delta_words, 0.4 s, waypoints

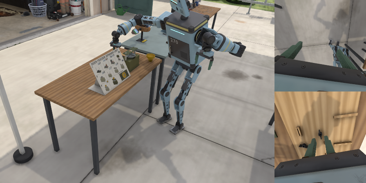R -186 1065 2362, 0 100 0, -95 0 31, 27. L 528 753 1521, 0 100 0, -64 0 77, 110. Base. Camera 1134, 3 55 83, 100 -5 0

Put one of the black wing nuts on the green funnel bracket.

R down 45 near 1 ccw 1 L right 0 B500500500
